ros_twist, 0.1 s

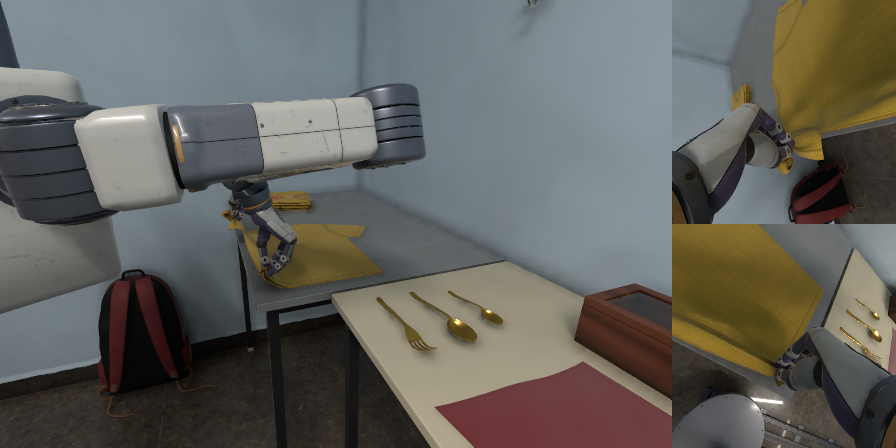R 404 -74 828, -26 16 -95, 83 -47 -31, 0, tips 15 40 125, 22 51 126, 4 51 125, -12 47 122, -28 49 109. L 513 200 869, -10 44 -89, -98 9 16, 0, tips 14 -39 124, 22 -48 125, 4 -51 126, -13 -47 122, -27 -49 109. Camera -11 -629 1142, 72 62 -31, 65 -76 0

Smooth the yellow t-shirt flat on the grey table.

right_twist: {linear: {x: 0.025, y: -0.010, z: 0.007}, angular: {x: 0.17, y: 0.31, z: 0.00}}
right_gripper: {position: 0.000}
right_thumb: {thumb_x: 0.000, thumb_y: 0.000, thumb_z: 0.000}
right_index: {index_x: 0.000, index_y: 0.000, index_z: 0.000}
right_middle: {middle_x: 0.000, middle_y: 0.000, middle_z: 0.000}
right_ring: {ring_x: 0.000, ring_y: 0.000, ring_z: 0.000}
right_little: {little_x: 0.000, little_y: 0.000, little_z: 0.000}
left_twist: {linear: {x: 0.079, y: -0.045, z: 0.028}, angular: {x: 0.33, y: 0.29, z: -0.38}}
left_gripper: {position: 0.000}
left_thumb: {thumb_x: 0.000, thumb_y: 0.000, thumb_z: 0.000}
left_index: {index_x: 0.000, index_y: 0.000, index_z: 0.000}
left_middle: {middle_x: 0.000, middle_y: 0.000, middle_z: 0.000}
left_ring: {ring_x: 0.000, ring_y: 0.000, ring_z: 0.000}
left_little: {little_x: 0.000, little_y: 0.000, little_z: 0.000}
